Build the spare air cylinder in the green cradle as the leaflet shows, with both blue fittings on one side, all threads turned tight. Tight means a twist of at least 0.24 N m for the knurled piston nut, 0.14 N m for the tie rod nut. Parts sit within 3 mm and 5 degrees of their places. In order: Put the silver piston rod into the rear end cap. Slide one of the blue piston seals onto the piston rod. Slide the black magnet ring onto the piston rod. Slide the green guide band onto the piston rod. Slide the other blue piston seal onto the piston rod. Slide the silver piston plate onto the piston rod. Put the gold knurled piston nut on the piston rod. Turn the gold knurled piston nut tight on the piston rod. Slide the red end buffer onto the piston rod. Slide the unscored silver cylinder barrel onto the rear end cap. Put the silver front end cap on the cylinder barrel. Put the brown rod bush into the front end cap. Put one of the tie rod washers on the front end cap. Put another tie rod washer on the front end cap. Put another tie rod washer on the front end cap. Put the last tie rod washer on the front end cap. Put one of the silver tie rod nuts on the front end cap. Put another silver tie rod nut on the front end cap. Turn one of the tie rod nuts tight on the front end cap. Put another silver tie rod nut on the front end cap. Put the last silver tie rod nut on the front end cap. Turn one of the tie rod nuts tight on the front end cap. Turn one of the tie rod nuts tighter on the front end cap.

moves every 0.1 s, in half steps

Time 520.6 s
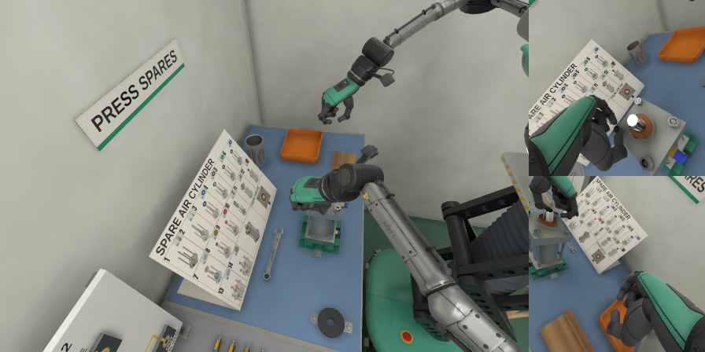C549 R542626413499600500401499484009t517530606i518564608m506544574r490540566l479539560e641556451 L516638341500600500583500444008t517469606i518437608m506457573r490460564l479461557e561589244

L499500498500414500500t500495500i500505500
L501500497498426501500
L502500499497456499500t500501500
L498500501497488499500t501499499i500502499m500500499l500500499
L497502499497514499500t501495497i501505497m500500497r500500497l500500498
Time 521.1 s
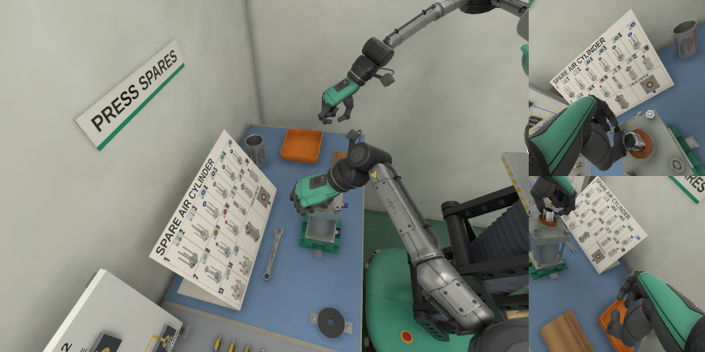C549 R542626413499600500401499484009t517530606i518564608m506544574r490540566l479539560e641556451 L516638341500600500598500482003t517468606i518441608m506457573r490460566l479461559e560592252

L499502498500534500500t502491496i502507496l501500497
L498500501500560500500t501493497i501506497m500500497r500500497e507480461
L498500501499582498500t501492496i501507496m500500497r500500497l501499497
L499500503499590498500m500500497r500500497
L499502503500590500500t500491496i502509496m500500497r500500497l500500498
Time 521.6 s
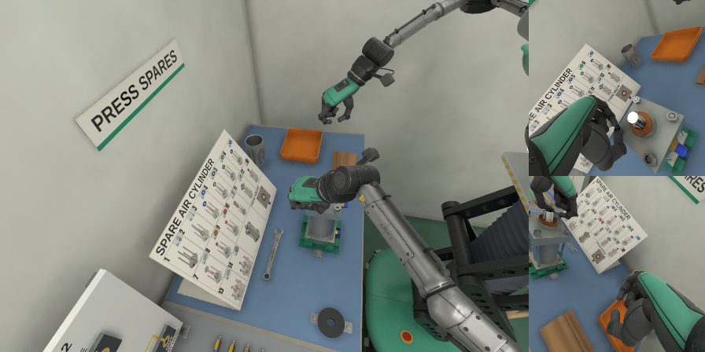C549 R542626413499600500401499484009t517530606i518564608m506544574r490540566l479539560e641556451 L515638341500600499566499425002t518466605i518441607m506457568r490460561l479460555e561587244

L499500503502590499500m500500497r500500497l500500498
L499500503502588499500
L502500504500590500500i501509495m500500497r500499498l500499498
L502500504500590500500
L504500503500586500500
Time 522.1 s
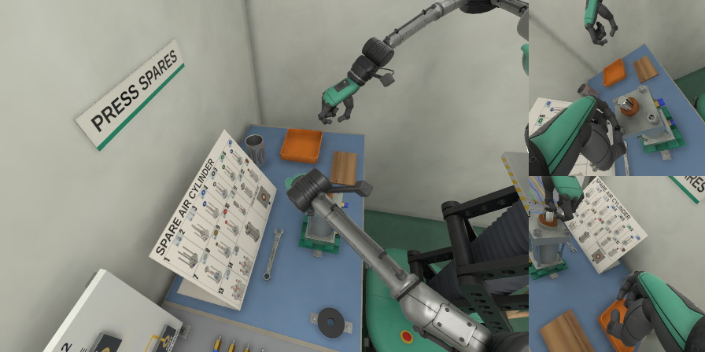C549 R542626413499600500401499484009t517530606i518564608m506544574r490540566l479539560e641556451 L515638342501600499489499401001t518465605i518442608m506457564r490460558l479460552e559587249

L504500503503576501500t500494497i501507496m500499499r500499499l500499499
L503500501502546499500t500498499i500503498r500500499l500500499
L503500501500514500500t500501500i500499500m500500501r500500501l500500501
L502500499498488501500t500501500r500501501l500501501
L501502497498466501500t500502500i499497500e506494468
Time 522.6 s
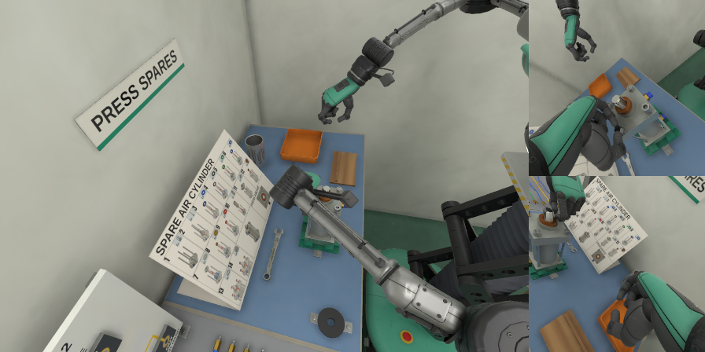C549 R542626413499600500401499484009t517530606i518564608m506544574r490540566l479539560e641556451 L516638342501600500469500405003t518466605i518441608m506456565r490460558l478460553e557587256

L499502498500442500500t500503501
L499500498501420502500t501503501i500497500
L500500496501412502500t501502500
L501498497501412502500t500500499i500498500m500500503r500500502l501500502
L502498499500412500500t499500500m500500506l501501504
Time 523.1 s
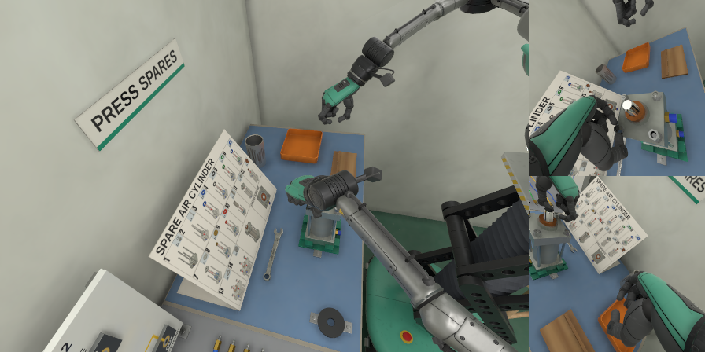C549 R542626413499600500401499484009t517530606i518564608m506544574r490540566l479539560e641556451 L516639341500600499542499409007t518469606i518437608m506457567r490460559l479460554e561585244

L502498499502412499500m500500506r500499504l500501503
L499500498500412500500m500500505r500500504
L499498498500410500500t500499501i500501500m500500504r500500505l500500504e492514529
L499498498500412500500t500495500i500505500
L501500497498420501500
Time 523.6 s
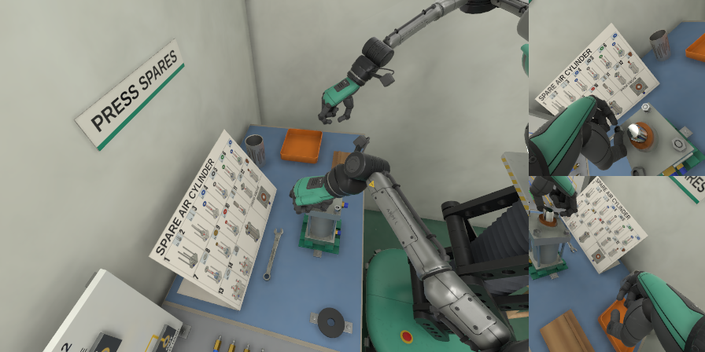C549 R542626413499600500401499484009t517530606i518564608m506544574r490540566l479539560e641556451 L516638341501600501595500468004t517467607i518439608m507457574r491460565l478461559e560588247

L502500499498446501500t500499500i501505500
Li500501499
L497502499497508499500t501497498i501503497m500500498r499500498l501500498
L497502499500530500500i501503497m500500497r500500497
L498500501500554500500t501494497i501505498m500500497r500500497l501500497e504480464
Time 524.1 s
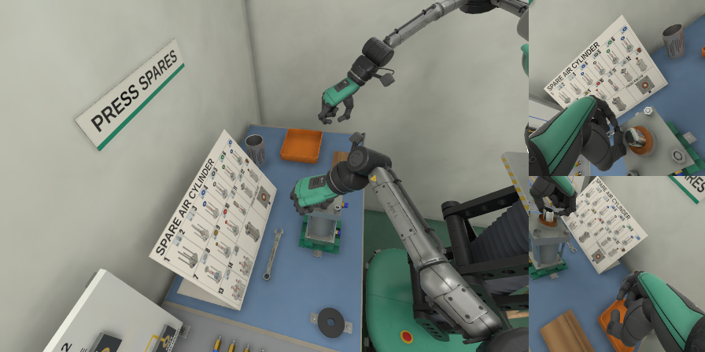C549 R542626413499600500401499484009t517530606i518564608m506544574r490540566l479539560e641556451 L516638341500600500595500469002t518467606i519442607m507457572r490460563l479461558e560590250

L498500501499576498500t501493497m500500497r500500497
L498500501499588498500i501506498m500500497r500500497l500500498
L498500501500592500500t501492497m500500497r500500497l500500498
L499500503502590499500t501492496i501507497m500500497l500500498
L499500503502588499500t501491496i501508497m500500497r500499498l501499498
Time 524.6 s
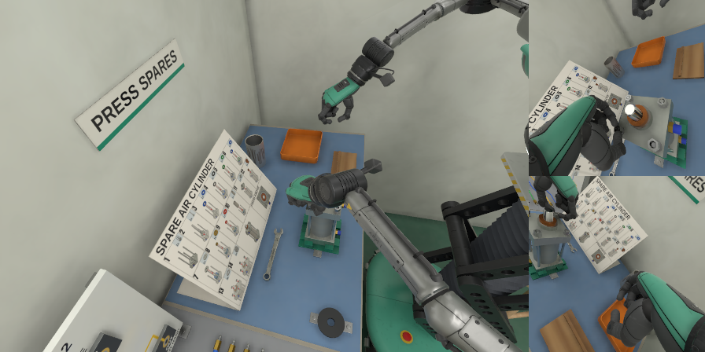C549 R542626413499600500401499484009t517530606i518564608m506544574r490540566l479539560e641557451 L515638341500600499542499409002t517466606i519442607m507457567r490460560l479461554e560584243

L499500503502588499500
L499500503502590499500t501490495i501509496m500500497r500499498l500499498
L501500502502588499500
L501500502500580500500i502508496m500499498
L501500502500556500500t501496498i501504498m500499500
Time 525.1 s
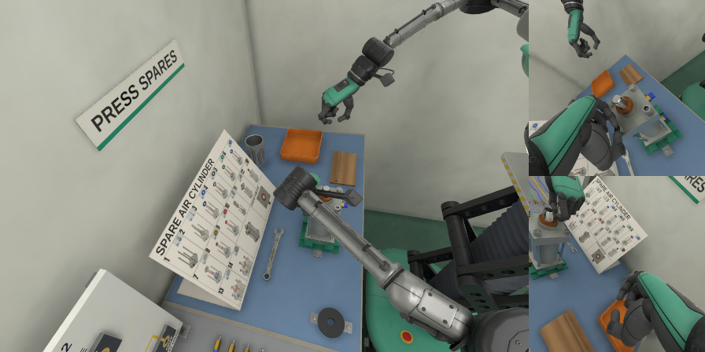C549 R542626413499600500401499484009t517530606i518564608m506544574r490540566l479539560e641557451 L515638342500600500467500406002t517466606i519442608m507456563r491459557l479460552e557586254

L501500502500524500500t501500500i500501500m500500502r500500501l500500501
Lt500501500i499499500
Lt500502500i499498500m500501501
Lt500503501i500497500
Lt500504501i500497500
Lt500502500i500496500m500500501r500500501l501500501
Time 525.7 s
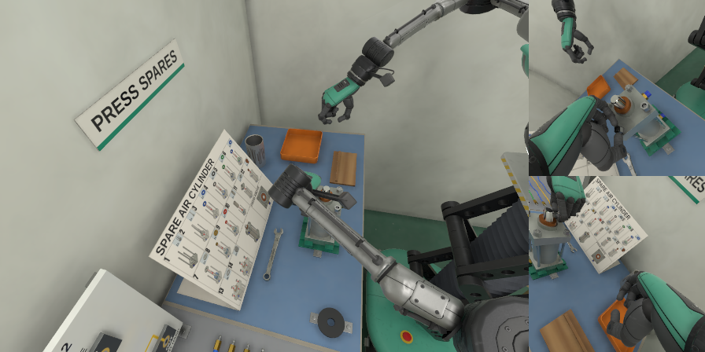C549 R542626413499600500401499484009t517530606i518564608m506544574r490540566l479539560e641557451 L516638342500600500462500408006t517469607i518439608m507457565r491459558l478460553e556586257

L501500497500490500500t500500499m500500505r500501503l501501502e501494488
L501502497500472500500m500500506r500502503l500501504e506494472
L499502498500448500500m500500506r500502503l500501504
L500502496500426500500m500500504r499500502l500500504
L500498496502414499500r500500502l500500502
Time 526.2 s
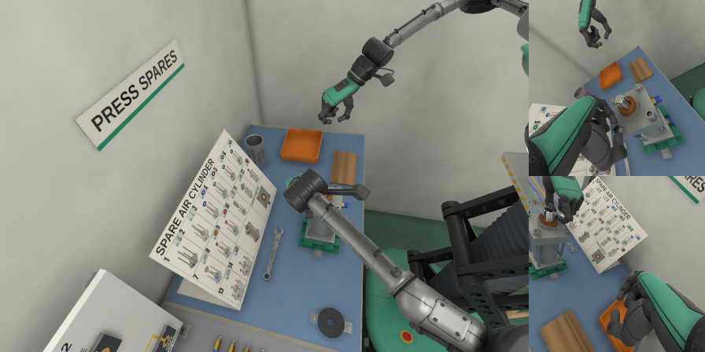C549 R542626413499600500401499484009t517530606i518564608m506544574r490540566l479539560e641556451 L515639341500600499498499400008t517470606i518436608m507457573r491461563l479461558e558585249

L501498497502412499500m500500502r500500502
L502500499500412500500r500500502l500500501e513506476
L502500499500414500500
L499500498500412500500r500499501
L498498496500408500500
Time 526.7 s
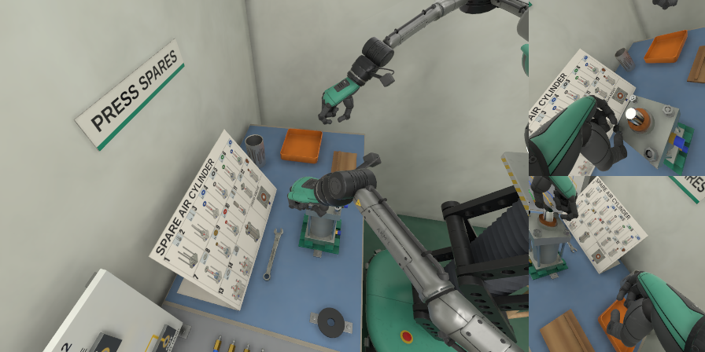C549 R542626413499600500401499484009t517530606i518564608m506544574r490540566l479539560e641556451 L516639341501600500571499430008t517470606i518436608m507457574r490461565l478461560e561586243

L499498498501410502500t500495500i500505500r500499501
L502500499498418501500
L502500499498438501500i500505500
L500500500498470501500t501501499i500501499
L498502501497500499500t502498498i501503498m500500498r500500499l500500499
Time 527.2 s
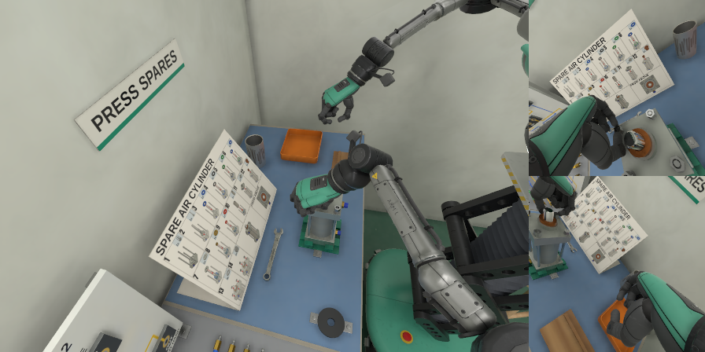C549 R542626413499600500401499484009t517530606i518564608m506544574r490540566l479539560e641556451 L516639340499600501599501484003t516467607i518441608m507457574r490460566l478461560e560591252

L498502501499522498500t502494496i501506496m500500497r500500497l501500497
L498500501499544498500t501491496i501507496m500500497
L498500501500570500500m500500497r500500497l501499497e506478459
L499500503500586500500t501491496i502508496m500500497r500500497l500500498
L499500503499590498500m500500497l500500498
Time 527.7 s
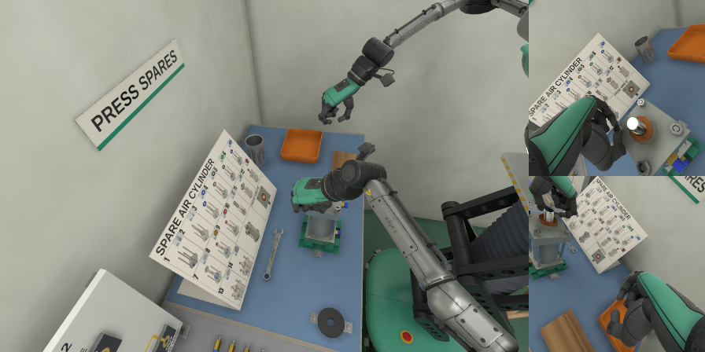C549 R542626413499600500401499484009t517530606i518564608m506544574r490540566l479539560e641557451 L516639341500600500579500439002t517466606i518441607m507457570r491460562l479460556e561587244

L499500503500590500500m500500497r500500497l500500498
L501500502501590502500
L501500502500588500500m500500497r500500497l500499498
L502500504500590500500
L504500503500590500500m500500497r499499498l500499498
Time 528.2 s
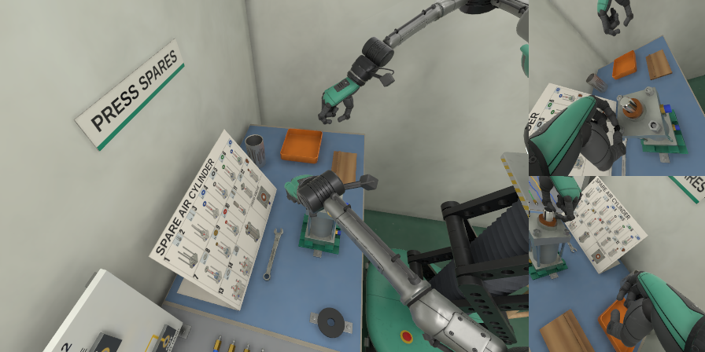C549 R542626413499600500401499484009t517530606i518564608m506544574r490540566l479539560e641557451 L515639342500600499507499400002t517466606i519441607m507457565r491460558l479459553e559586247

L504500503502582499500
L504500503502564499500t501495498i500505498
L503500501500534500500t500499500i500501500m500500501r501501501l500500501
L502500499498504501500t500501500i500499500
L502500499499478503500t500502500i500498500e504494478
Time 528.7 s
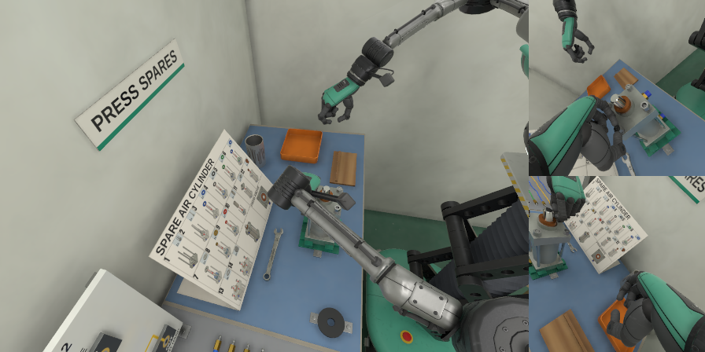C549 R542626413499600500401499484009t517530606i518564608m506544574r490540566l479539560e641557451 L515639342501600500463500407003t517467606i519440608m507457564r491460558l478459553e556587257

L501500497501456502500t500503500i500498499
L500500496500432500500i500498500
L500500496500416500500
L501498497500412500500i499498500m500500505r500500502l501502503
L502498499500412500500m500500506r499500505l500501504e514504470
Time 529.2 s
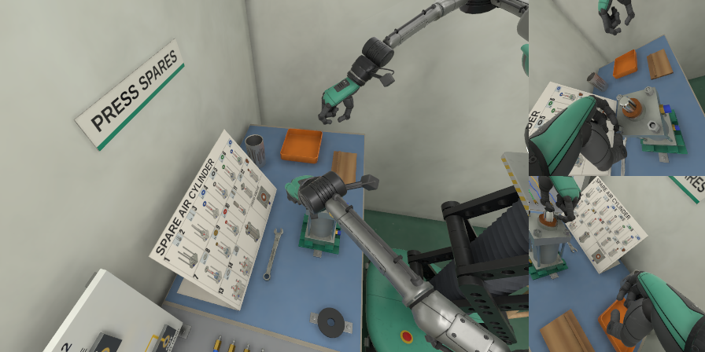C549 R542626413499600500401499484009t517530606i518564608m506544574r490540566l479539560e641556451 L515639341500600499526499403007t517470606i519438608m507457566r491460559l479459553e560585244

L502500499500410500500i499499500m500500506
L499500498500408500500m499500505l500500503
L498498496501408502500r500500502
L499498498501410502500t500496500i500503500m500499502r500499503l501501503
L502500499500416500500t500495500i500505500
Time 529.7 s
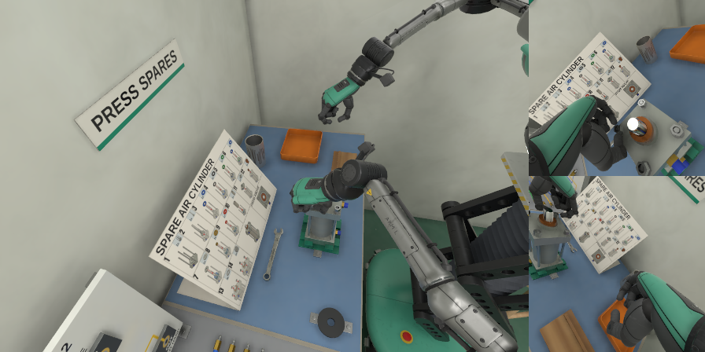C549 R542626413499600500401499484009t517530606i518564608m506544574r490540566l479539560e641556451 L516639341500600501589500455007t517469606i518437608m506457574r490460564l479461559e561590246

L502500499500432500500
L500500500498462501500t501502500i501505500
L497500499497494499500t501500499i500502499l500500499
L499500498497518499500t502495497i501504497m500500497r500500497l500500497
L499500498499540498500t501492496i501505496
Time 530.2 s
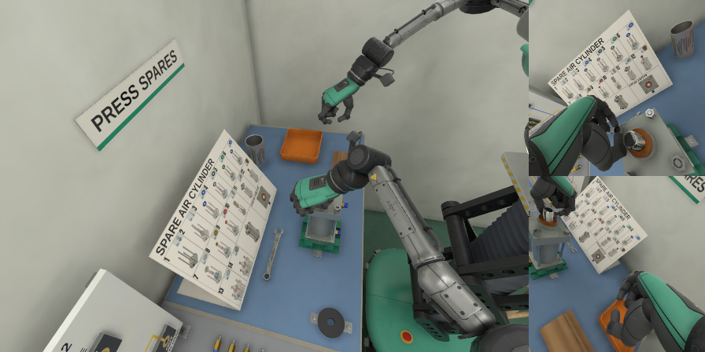C549 R542626413499600500401499484009t517530606i518564608m506544574r490540566l479539560e641556451 L516639341500600500598500478003t518467606i518442607m507456573r490460565l479461559e560592251

L498500501499566498500m500500497r500500497l501500497e505478462
L499500503500584500500t500492497i501507497m500500497r500500497l501499497
L499500503500590500500t500491497i501508497m500500497
L499500503500590500500m500500497r500500497l500500498
L499500503502588499500i502509496m500500497r500500497l500500498
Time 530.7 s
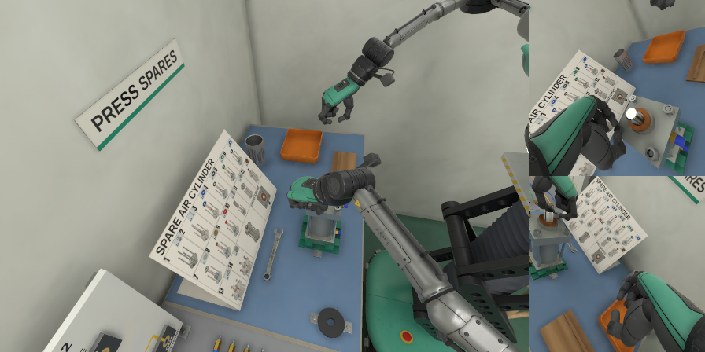C549 R542626413499600500401499484009t517530606i518564608m506544574r490540566l479539560e641556451 L515639341500600499557499418001t518465606i518442608m507456568r490460560l479460555e561587243

L501500502502588499500m500500497l500500498
L501500502500590500500
L502500504500590500500i501509495m500500497r500499498l500499498
L504500503500584500500
L503500501502570499500t500494497i501507497l500500499
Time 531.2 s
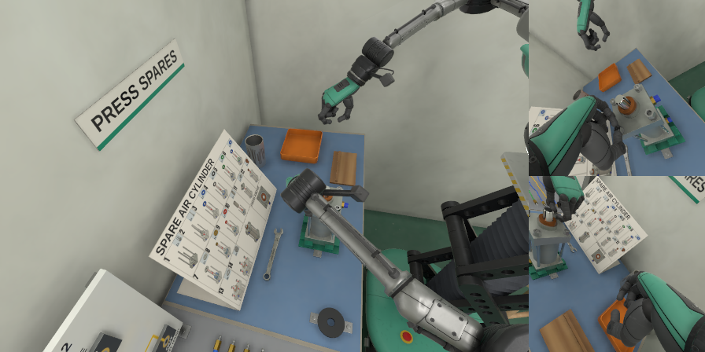C549 R542626413499600500401499484009t517530606i518564608m506544574r490540566l479539560e641556451 L515639342500600500479500402001t518465606i518442608m507456564r490459557l479459551e558587253

L503500501500540500500t500498499i501502499m500500501r500500501l500501501
L502500499500508500500t500501500i500499500m500500502r500501501
L501500497500482500500t500501500i500498500e503494483
L499500498498462501500t500502500i500498500
L499500498499438503500t500503501i500497500
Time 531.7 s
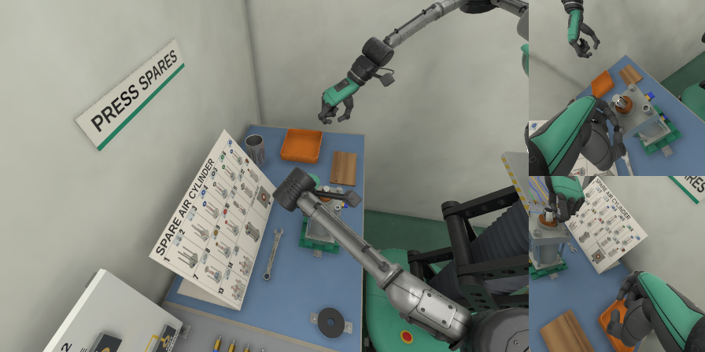C549 R542626413499600500401499484009t517530606i518564608m506544574r490540566l479539560e641556451 L515639342501600500476500403004t517467606i518440608m507456565r491460558l478460552e557587254

L499502498501418502500t500503500
L501498497502412499500
L501498497502412499500i500499500m500500503r500500503l501500502
L501500497500412500500m500500506r500500504l501502503e512514483
L502500499500410500500m500500506r500501504l500501505
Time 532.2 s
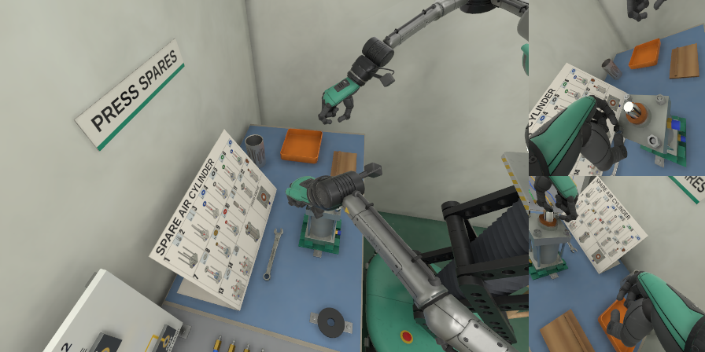C549 R542626413499600500401499484009t517530606i518564608m506544574r490540566l479539560e641556451 L516639341500600500552500415008t517470606i518437608m507456568r491460560l479461554e562587243

L499500498500406500500m500500505r500500502
L499496498500408500500t500497500i500503499m499500504r499499504l500499504
L502498499500414500500t500495500i500506500
L502500499498426501500m500500501
L500500500498456501500t501501500i500500499r500500501
